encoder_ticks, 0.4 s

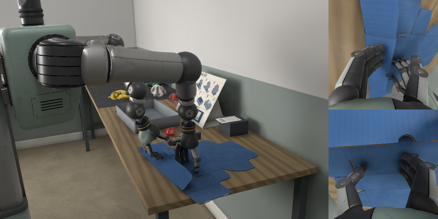R joints 83 3 -117 66 -61 4 68, 560 -18 840, 1 1 -100, 4 100 1, 80, tips 0 -49 145, 23 48 147, 0 48 147, -23 48 147. L joints 91 19 -127 113 -55 -36 -3, 481 90 870, 40 -1 -92, 92 -3 40, 65, tips 0 78 144, 23 -6 146, 0 -4 147, -23 -6 145. Torso joints 819. Base. Camera -84 -971 1425, 47 83 -29, 86 -50 -5
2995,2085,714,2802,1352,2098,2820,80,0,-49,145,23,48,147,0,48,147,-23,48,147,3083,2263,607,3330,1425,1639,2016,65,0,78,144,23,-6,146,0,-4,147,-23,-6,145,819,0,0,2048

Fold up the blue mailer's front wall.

2983,2072,701,2784,1354,2100,2807,78,0,-48,145,23,50,148,0,48,146,-23,47,146,3105,2267,605,3337,1425,1663,2012,64,0,71,147,23,-21,148,0,-14,149,-23,-21,147,818,0,0,2048
